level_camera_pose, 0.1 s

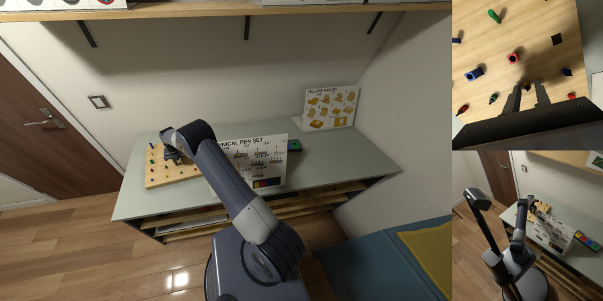R -273 724 525, 0 100 0, 98 0 20, 30. Base. Head -9 49. Camera 1598, 0 76 65, 100 0 0
R432681381500600500598500520030 B500500500 E500500

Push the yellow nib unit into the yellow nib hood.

R432682381500600500598500520030
